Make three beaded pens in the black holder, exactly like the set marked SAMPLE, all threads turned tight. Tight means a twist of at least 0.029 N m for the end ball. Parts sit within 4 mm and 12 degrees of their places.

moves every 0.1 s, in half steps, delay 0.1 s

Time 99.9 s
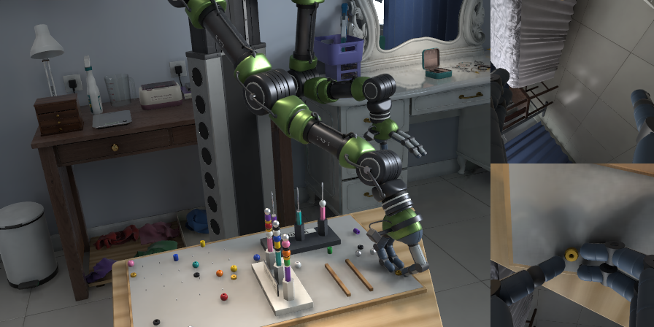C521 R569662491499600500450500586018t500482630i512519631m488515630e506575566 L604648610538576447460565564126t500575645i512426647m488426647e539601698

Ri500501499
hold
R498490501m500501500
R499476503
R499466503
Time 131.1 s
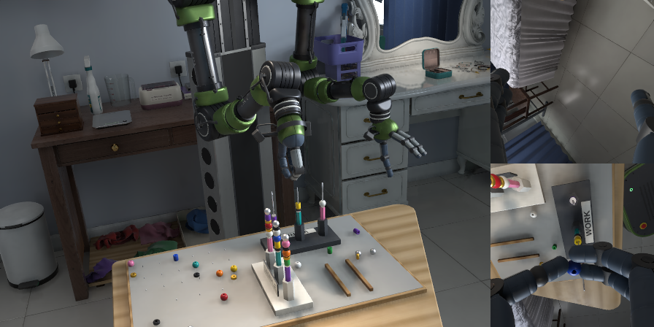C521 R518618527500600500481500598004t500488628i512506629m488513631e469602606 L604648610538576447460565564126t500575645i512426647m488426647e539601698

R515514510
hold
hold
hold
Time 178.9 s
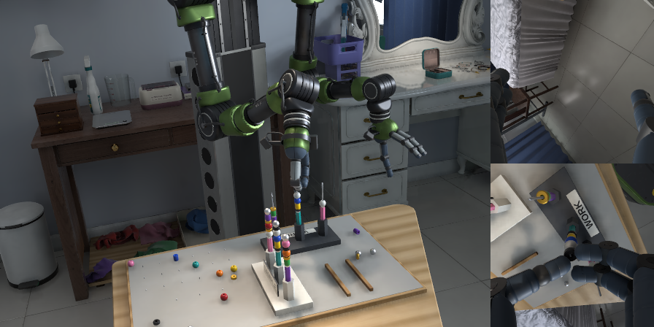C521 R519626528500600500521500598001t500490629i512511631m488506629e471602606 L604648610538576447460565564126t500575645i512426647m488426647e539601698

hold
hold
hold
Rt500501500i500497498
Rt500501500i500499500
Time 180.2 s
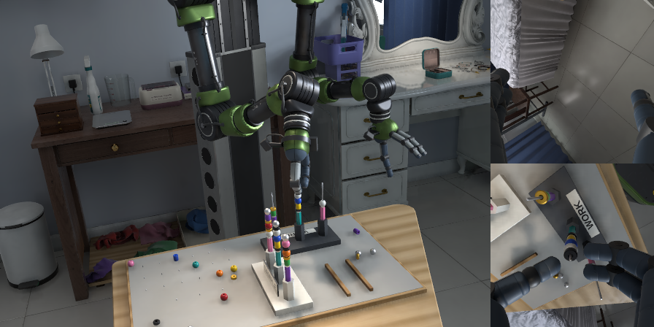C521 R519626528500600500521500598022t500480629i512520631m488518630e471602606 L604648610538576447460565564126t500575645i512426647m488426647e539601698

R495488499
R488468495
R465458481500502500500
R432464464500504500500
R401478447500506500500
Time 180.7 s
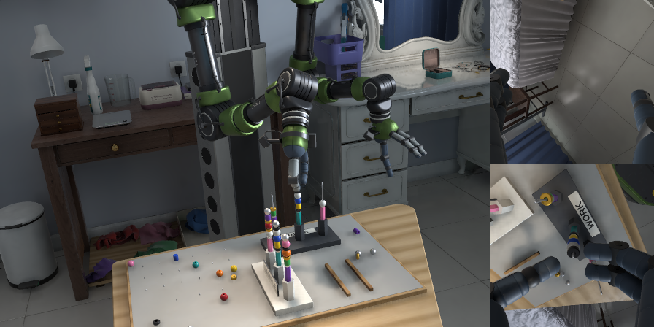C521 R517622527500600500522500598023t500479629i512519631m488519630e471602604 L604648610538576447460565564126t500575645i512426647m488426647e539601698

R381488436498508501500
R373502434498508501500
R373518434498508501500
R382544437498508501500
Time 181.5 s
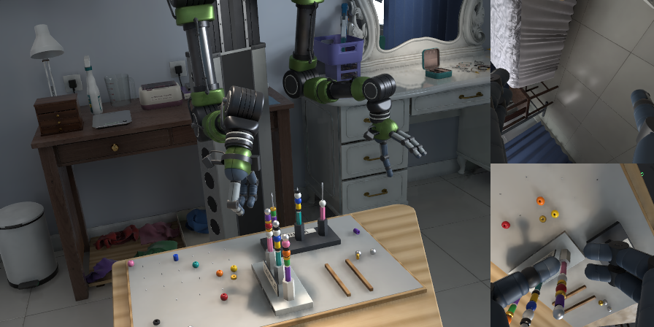C521 R483631508500600500530500595023t500479629i512519631m488519630e465602604 L604648610538576447460565564126t500575645i512426647m488426647e539601698

R423612460497506499500
R436604466497506499500
R456590477
R474566487
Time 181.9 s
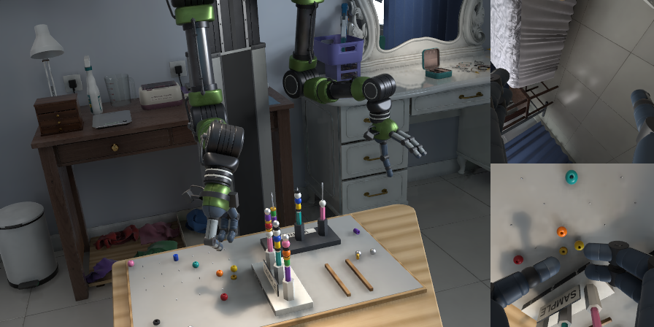C521 R472646503500600500533500594023t500479629i512519631m488519630e464602603 L604648610538576447460565564126t500575645i512426647m488426647e539601698

R488538495
hold
hold
hold
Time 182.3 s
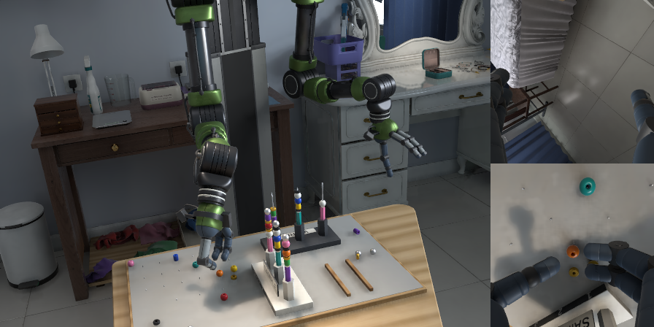C521 R469655501500600500534500594023t500479629i512519631m488519630e463602603 L604648610538576447460565564126t500575645i512426647m488426647e539601698

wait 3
R501498502
hold
hold
R499506503500492500500
R499516503503484501500
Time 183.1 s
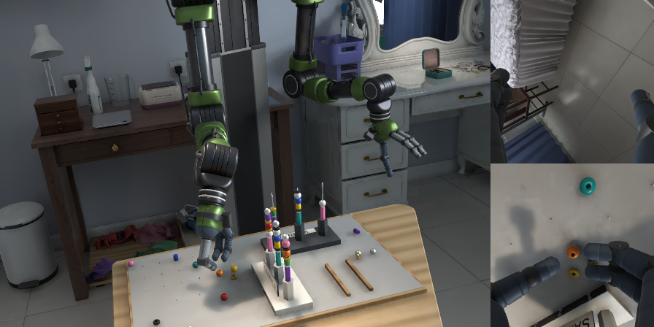C521 R469655501500600499534501594023t500479629i512519631m488519630e463602603 L604648610538576447460565564126t500575645i512426647m488426647e539601698

R498528504503484501500
R497534502
R497532502
R499524503
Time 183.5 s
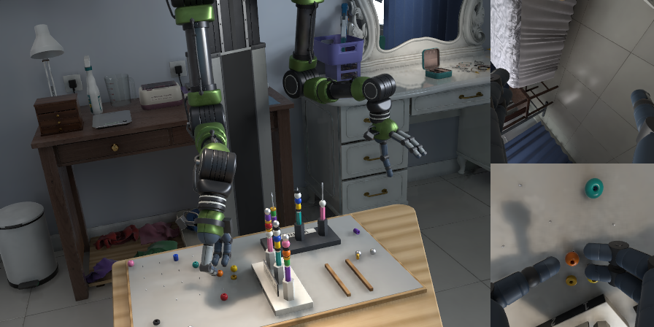C521 R469660501500600501527499596023t500479629i512519631m488519630e463602603 L604648610538576447460565564126t500575645i512426647m488426647e539601698

R499514503
hold
hold
hold
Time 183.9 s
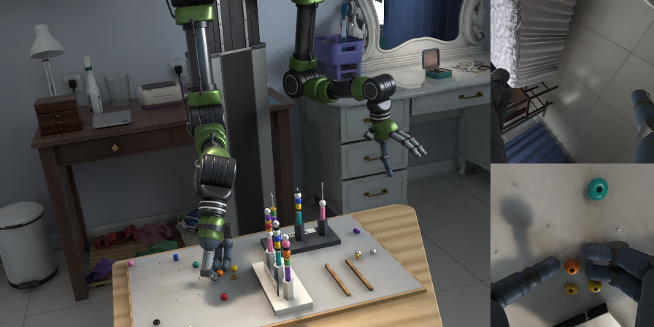C521 R469662501500600501527499596023t500479629i512519631m488519630e463602603 L604648610538576447460565564126t500575645i512426647m488426647e539601698

Rt500504500i500495499m500496500
hold
Rt500505501i500495500m500496501
Rt500505500i500495500m500496500
Rt500505500i500495500m500495500
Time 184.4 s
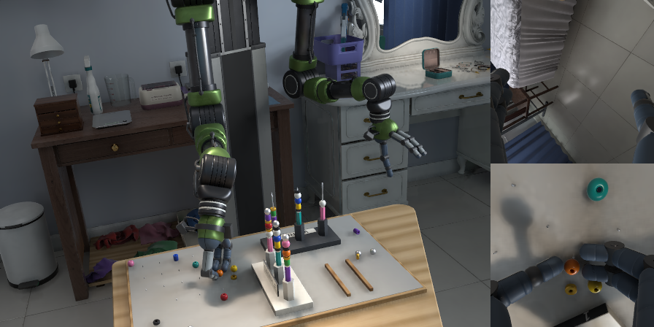C521 R469662501500600501527500596014t500484630i512514631m488516631e463602603 L604648610538576447460565564126t500575645i512426647m488426647e539601698

Rt500505500i500495500m500495500
Rt500499500i500495500m500501500
Rt500499500i500495500m500501500
Ri500495500
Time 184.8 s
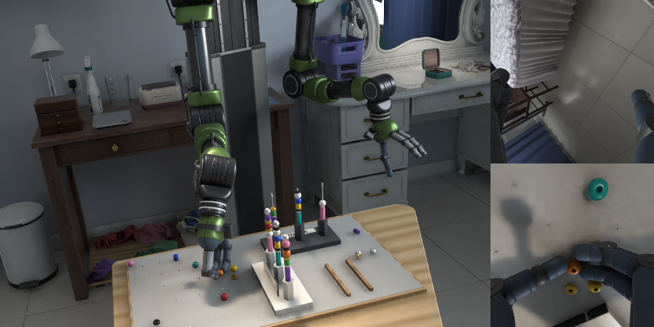C521 R469662501500600501527500596007t500487630i512509631m488513631e463602603 L604648610538576447460565564126t500575645i512426647m488426647e539601698

Rt500503499i500500499m500498499
Rt500505498i500500499m500496499
Rt500505497i500500498m500496498
R501496502t500504498i500499499m500495498
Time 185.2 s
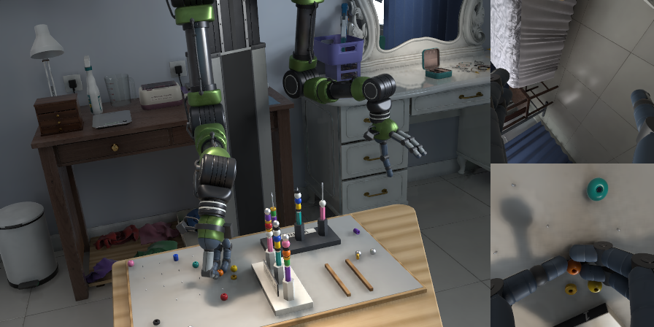C521 R469662501500600501527500596005t500488629i512507630m488514631e463602603 L604648610538576447460565564126t500575645i512426647m488426647e539601698

R502480503500498500500
R509458507500496500500
R521428516500492500500
R536406525500488500500
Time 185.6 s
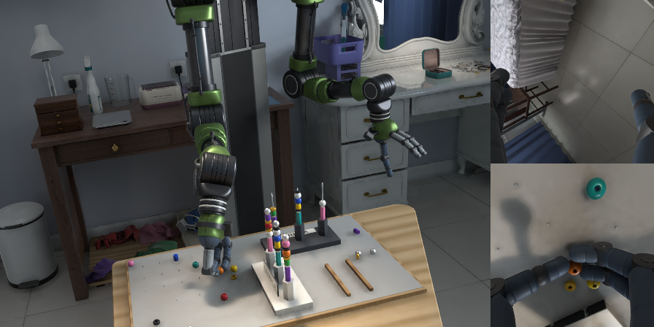C521 R470658501500600501526500597004t500489629i512506629m488514631e463602604 L604648610538576447460565564126t500575645i512426647m488426647e539601698

R551388535500484500500
R562378542500480500500
R570372547500476500500
R576374550502474499500
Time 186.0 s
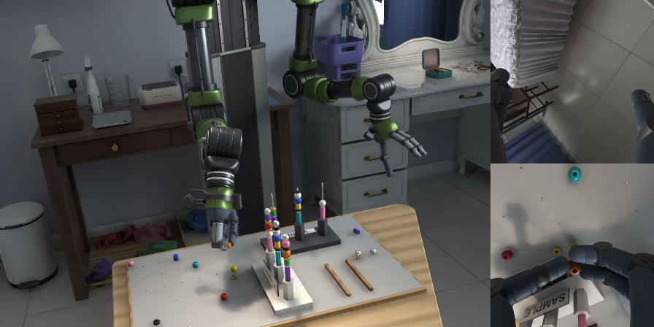C521 R476644505499600500519500598004t500489629i512506629m488514631e463603606 L604648610538576447460565564126t500575645i512426647m488426647e539601698

R585384557502472499500
R595400562502472499500
R606426570502472499500
R610450572502476499500
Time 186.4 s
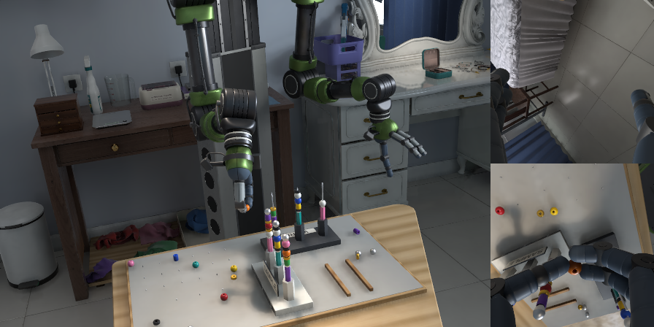C521 R491625514499600500503500600004t500489629i512506629m488514631e465603607 L604648610538576447460565564126t500575645i512426647m488426647e539601698

R597474566502480499500
R578488554502486499500
R549496536
hold
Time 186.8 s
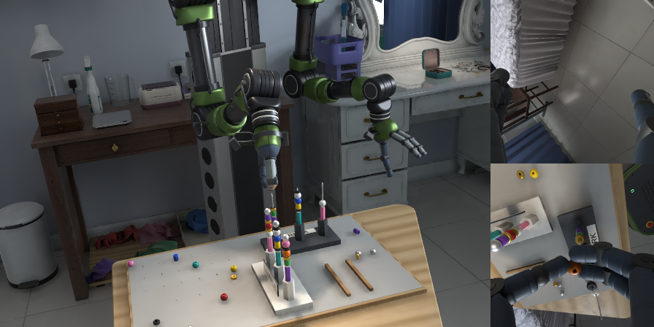C521 R505620524499600500493500600004t500489629i512506629m488514631e466603608 L604648610538576447460565564126t500575645i512426647m488426647e539601698

R510498508
hold
hold
hold
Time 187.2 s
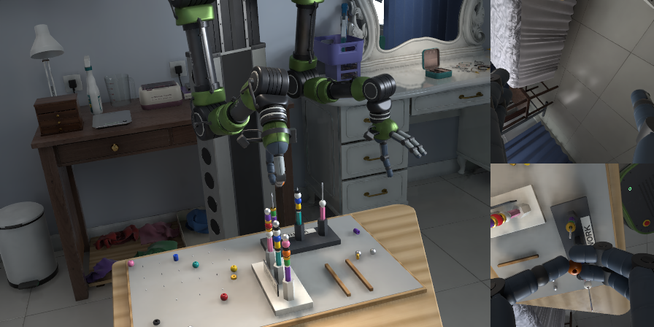C521 R508620525500600501492499600004t500489629i512506629m488514631e466603608 L604648610538576447460565564126t500575645i512426647m488426647e539601698

R488504500
R476508498
R466512497
R466516497
R473520497
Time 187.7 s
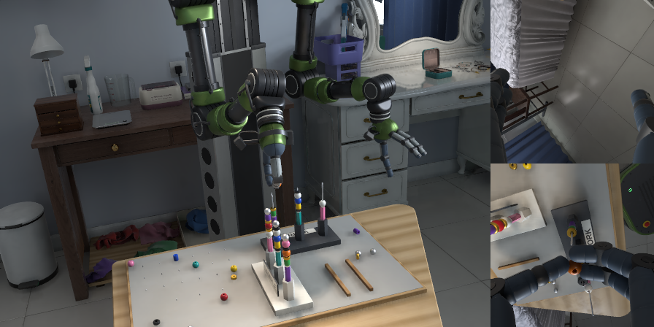C521 R504621525500600501492499600004t500489629i512506629m488514631e465603610 L604648610538576447460565564126t500575645i512426647m488426647e539601698

R486524499
R494536501
R498546501
R501552502t500502500m500494497
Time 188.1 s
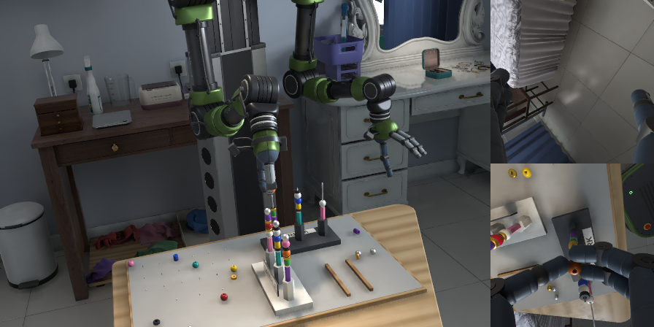C521 R502625524500600501492499600004t500489629i512506629m488514631e464603612 L604648610538576447460565564126t500575645i512426647m488426647e539601698

R501550502
R501536502
hold
hold
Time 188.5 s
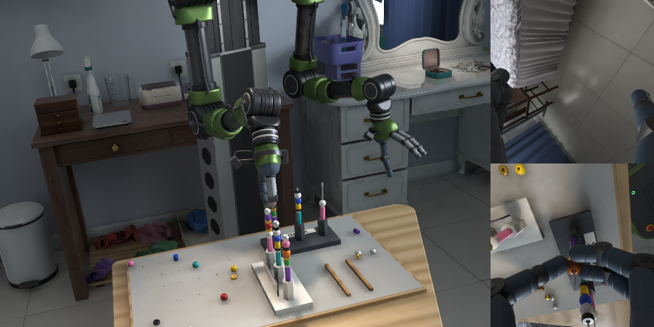C521 R502633524500600501492499600004t500488630i512506629m488513630e463603614 L604648610538576447460565564126t500575645i512426647m488426647e539601698

hold
hold
hold
Rt500502499m500497499
Rt500501500m500499500
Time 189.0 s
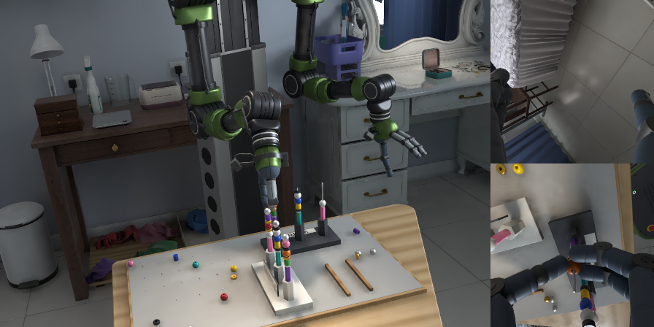C521 R502633524500600501492499600004t500488630i512506629m488513630e463603614 L604648610538576447460565564126t500575645i512426647m488426647e539601698

Rt500498500i500502500m500502500
Rt500497500i500503500m500503500
Rt500496499i500505500m500504499
Rt500493500i500511501m500507500
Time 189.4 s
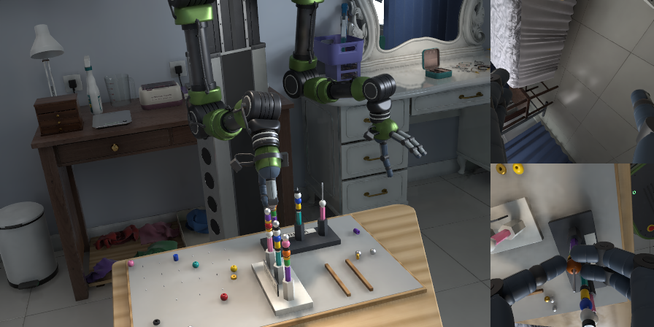C521 R502633524500600501492499600010t500485630i512508629m488516631e463603614 L604648610538576447460565564126t500575645i512426647m488426647e539601698

Rt500494500i500510501m500504500
Rt500496500i500508501
hold
hold
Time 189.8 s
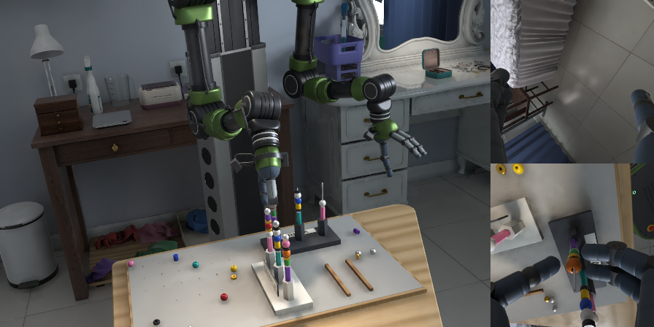C521 R502633524500600501492499600022t500479630i512518630m488520631e463603614 L604648610538576447460565564126t500575645i512426647m488426647e539601698

R498486501
R498464501
R490440492500502500500
R477422477500506500500
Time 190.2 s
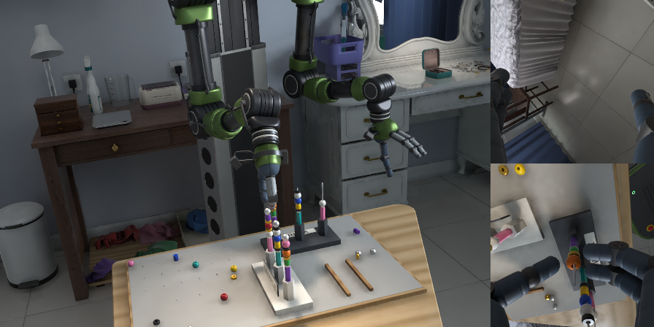C521 R502630524500600500492499600023t500479630i512519630m488520631e463603613 L604648610538576447460565564126t500575645i512426647m488426647e539601698

R455430455500512500500
R432458431500518500500
R414492414500522500500
R405518405500522500500
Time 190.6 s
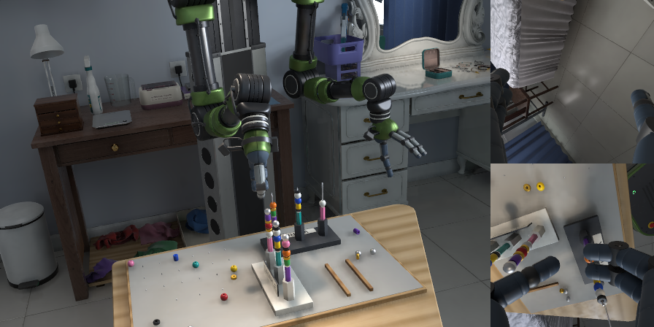C521 R494622515500600501500499600023t500479630i512519630m488520631e466602605 L604648610538576447460565564126t500575645i512426647m488426647e539601698

R403530402498522501500
R403536402497522499500
R403540402498524501500
R403540402498526501500
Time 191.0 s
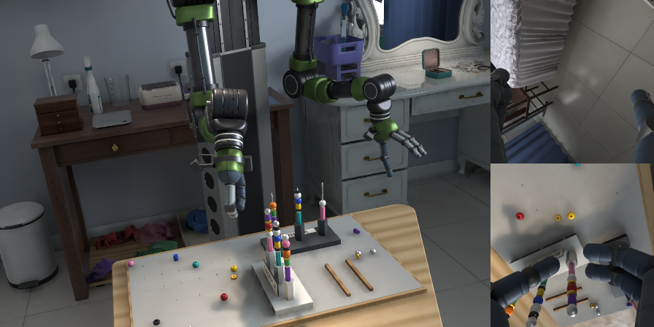C521 R479627500500600501512499599023t500479630i512519630m488520631e465601596 L604648610538576447460565564126t500575645i512426647m488426647e539601698

R404542401498526501500
R404540401498526501500
R404540401498526501500
R404540401498526501500
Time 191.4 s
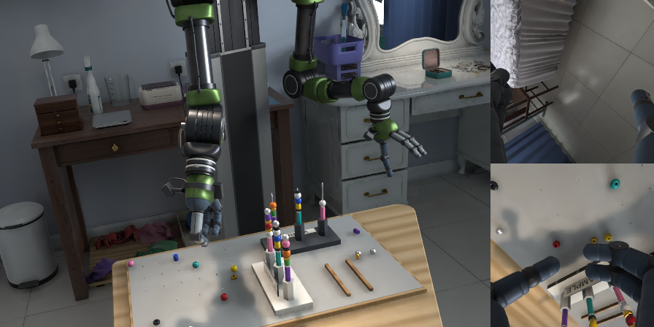C521 R466633486500600501524499597023t500479630i512519630m488520631e464599588 L604648610538576447460565564126t500575645i512426647m488426647e539601698

R404542401498526501500
R405548403496524500500
R413558412496522500500
R426574425497522502500
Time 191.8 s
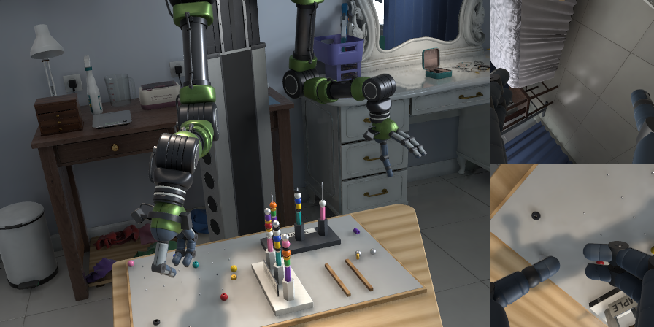C521 R449641469501600501538499592023t500479630i512519630m488520631e459592571 L604648610538576447460565564126t500575645i512426647m488426647e539601698

R447580445498518501500
R470576469498514501500
R487560487
hold
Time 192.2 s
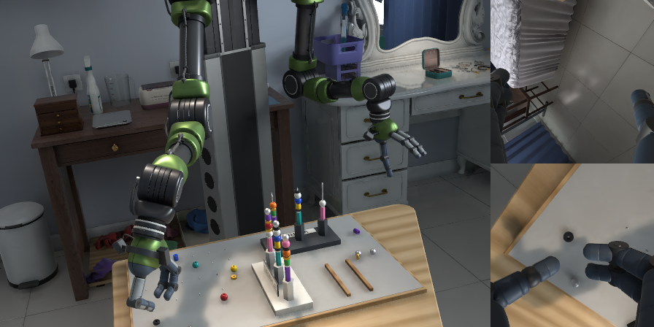C521 R442653462501600501546499589023t500479630i512519630m488520631e457586563 L604648610538576447460565564126t500575645i512426647m488426647e539601698

hold
hold
hold
hold
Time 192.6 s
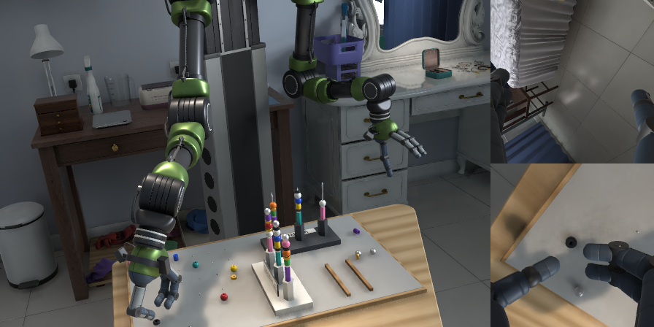C521 R442655462500600500546500589023t500479630i512519630m488520631e457586563 L604648610538576447460565564126t500575645i512426647m488426647e539601698

hold
R499516503
R499532503
R499540503
R499534503
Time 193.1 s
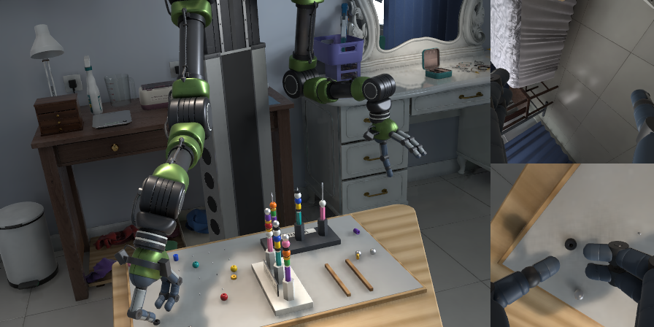C521 R442658462500600500546500589023t500479630i512519630m488520631e457586562 L604648610538576447460565564126t500575645i512426647m488426647e539601698

R499522503
hold
hold
hold
